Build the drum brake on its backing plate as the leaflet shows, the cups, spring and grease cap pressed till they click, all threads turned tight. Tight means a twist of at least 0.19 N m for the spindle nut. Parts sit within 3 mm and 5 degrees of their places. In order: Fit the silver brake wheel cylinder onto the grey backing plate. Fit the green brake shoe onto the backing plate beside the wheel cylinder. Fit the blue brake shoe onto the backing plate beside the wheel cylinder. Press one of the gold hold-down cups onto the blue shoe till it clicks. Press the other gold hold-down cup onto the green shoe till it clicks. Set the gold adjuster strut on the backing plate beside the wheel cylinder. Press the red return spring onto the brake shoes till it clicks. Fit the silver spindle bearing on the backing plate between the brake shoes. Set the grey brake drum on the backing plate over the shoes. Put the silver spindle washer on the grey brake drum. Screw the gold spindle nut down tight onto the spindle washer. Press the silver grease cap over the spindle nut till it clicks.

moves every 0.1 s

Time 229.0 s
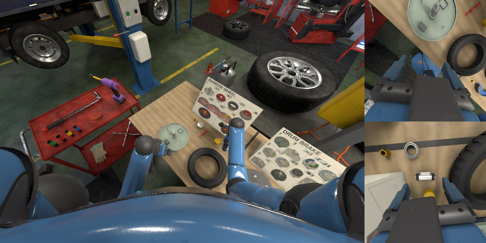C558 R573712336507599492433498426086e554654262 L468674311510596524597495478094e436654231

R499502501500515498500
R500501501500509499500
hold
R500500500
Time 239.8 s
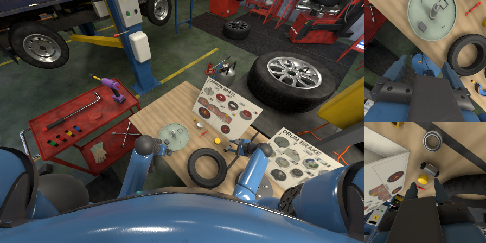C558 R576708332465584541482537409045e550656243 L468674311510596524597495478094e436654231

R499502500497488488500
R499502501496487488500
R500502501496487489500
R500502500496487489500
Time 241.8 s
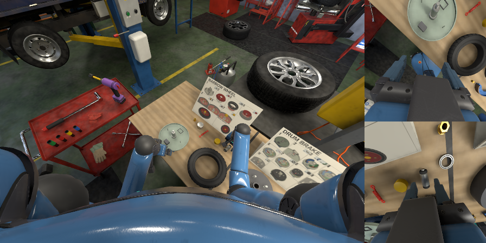C558 R575716333500600500563500423045e554655256 L468674311510596524597495478094e436654231

R500521500
R500517500
R500512500
R500506500
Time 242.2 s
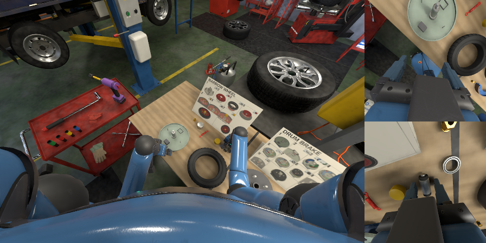C558 R575723333500600500563500422045e554655256 L468674311510596524597495478094e436654231

hold
hold
R500499500500500500460
R500500499500500500460
R500500500501500500460
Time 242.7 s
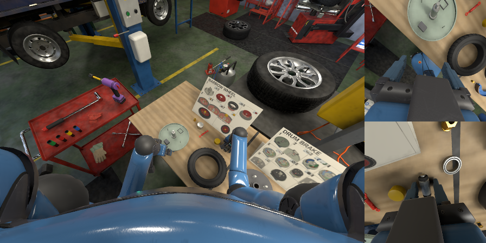C558 R575724333500600500563500422034e554655256 L468674311510596524597495478094e436654231

R500500500500500500460
hold
R499500499500500500500
hold
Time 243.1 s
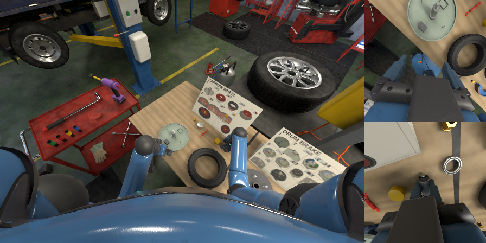C558 R575724333500600500563500422023e554655256 L468674311510596524597495478094e436654231

hold
R500500500
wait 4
R500489500
R499477500500499500500
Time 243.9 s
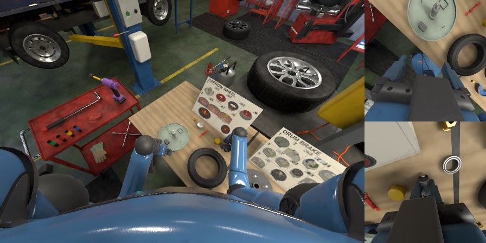C558 R575722333500600500563500422023e554655256 L468674311510596524597495478094e436654231

R494468503500496500500
R487465505500493500500
R478471508500488500500
R472482510500484500500
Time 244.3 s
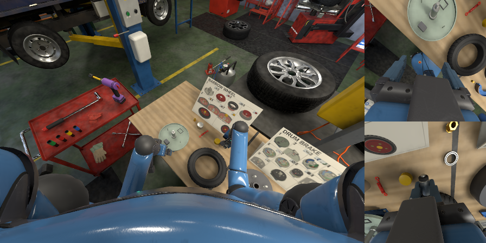C558 R569709335500600501571500430023e553655257 L468674311510596524597496478094e436654231

R470488511500482500500
R470489511500482500500
R469490511500483500500
R469492511500483500500
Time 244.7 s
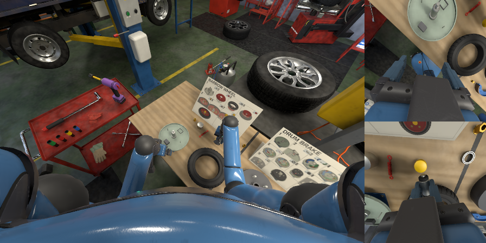C558 R556704340501600500587500451023e551655260 L468674311510596524597496478094e436654231

R469494511500482501500
R470494511500482501500
R470495511500482500500
R469495511500482500500
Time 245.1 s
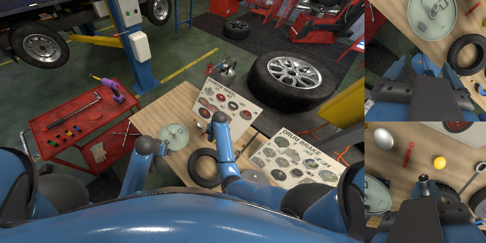C558 R542702345500600500597500477023e549654266 L468674311510596524597496478094e436654231

R469495511500483500500
R470494511500483500500
R469493511500482501500
R469493511500482501500
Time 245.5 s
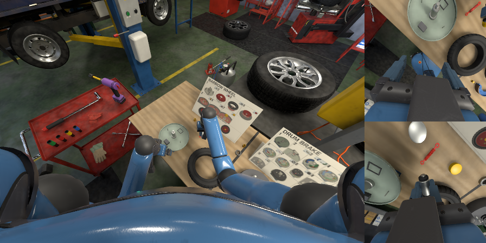C558 R528700350500600500600500505023e545652272 L468674311510596524597496478094e436654231

R469493511500483500500
R470494510500483500500
R469495511500482501500
R468496511500482501500
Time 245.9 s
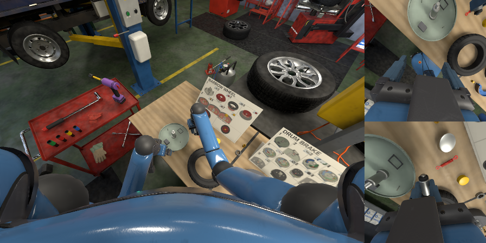C558 R515698354500600500595500531023e539649279 L468674311510596524597496478094e436654231

R468497511500482500500
R469499511501482500500
R470502511501482500500
R471503510500483500500
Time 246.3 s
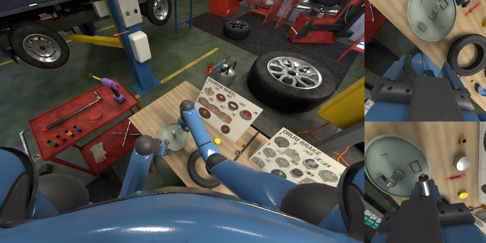C558 R501698359500600500583500556023e533644286 L468674311510596524597496478094e436654231

R476503509500486500500
R482502507500490501500
R490501503500494501500
hold
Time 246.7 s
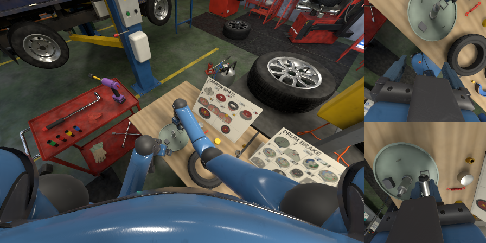C558 R493699362500600500572500569023e528640290 L468674311510596524597495478094e437654230

hold
hold
hold
hold
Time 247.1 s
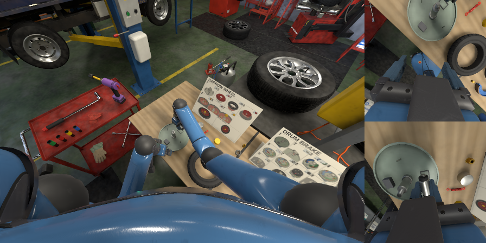C558 R492699362500600500572500569023e528640291 L468674311510596524597495478094e436654231

R500506500
R500513500500501500500
R500518500
R500519500
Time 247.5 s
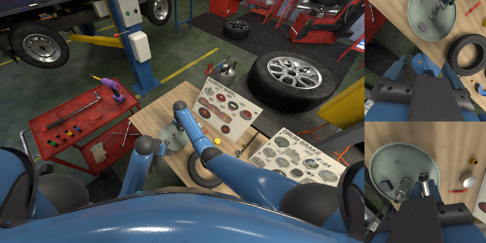C558 R493705362500600500573500569023e528640291 L468674311510596524597495478094e436654231

R500515500
R500509500
R500506500
R500506500
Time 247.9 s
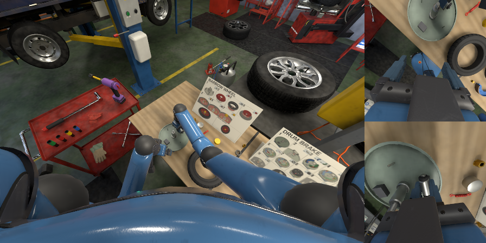C558 R493710362500600500573500569023e528640291 L468674311510596524597495478094e436654231

hold
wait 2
R500501500500500500510
R500501500500500500509
hold
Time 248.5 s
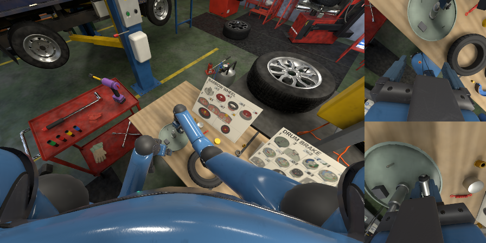C558 R492711363500600500573500569023e527639292 L468674311510596524597495478094e436654231

hold
hold
hold
hold
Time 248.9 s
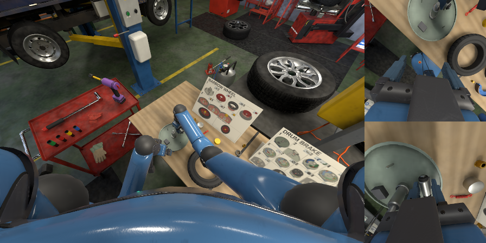C558 R493712363500600500573500569032e527639292 L468674311510596524597495478094e436654231

hold
R500494499
R500483499
R507476498
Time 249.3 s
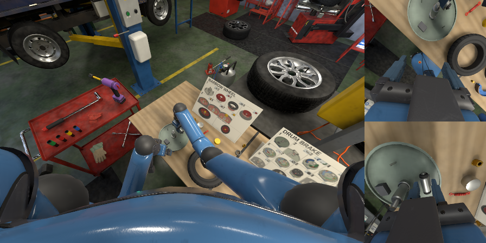C558 R493707362499600500573500569032e528640291 L468674311510596524597495478094e436654231

R518475495500499499500
R526480493500499499527
R529488493499499500500
R533494492499498500500
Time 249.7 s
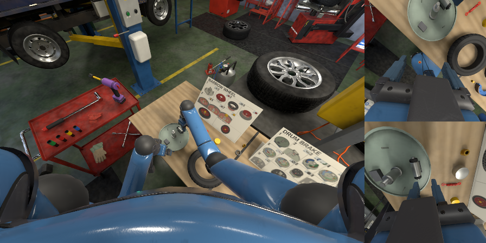C558 R504699360500600500572500570032e533644286 L468674311510596524597495478094e436654231

R538497491500497500500
R541499490500497500500
R539499490500498500500
R535500491500498499500
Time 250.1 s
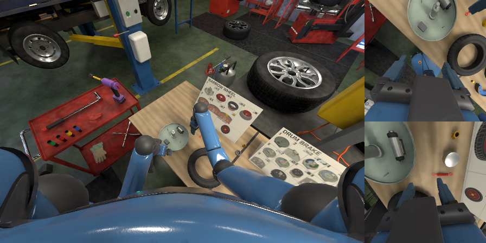C558 R521698356499600500569500573059e541649279 L468674311510596524597495478094e436654231

R532501492500498499500
R527501494
R521501495
R514500497499499500500
